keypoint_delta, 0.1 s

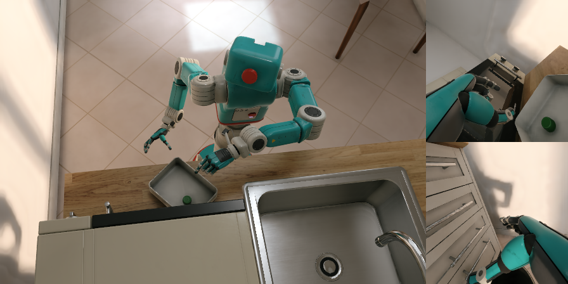R -132 1413 714, 14 35 -92, -99 1 -15, 63, tips 10 -17 77, 14 78 78, 2 79 78, -8 78 75, -18 76 62. L 30 1005 451, -56 76 -34, 65 65 39, 22, tips 10 -9 82, 10 -53 83, 4 -29 49, -7 -27 44, -14 -26 39. Camera 2053, 5 88 47, 100 -6 0

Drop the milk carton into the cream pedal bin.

done
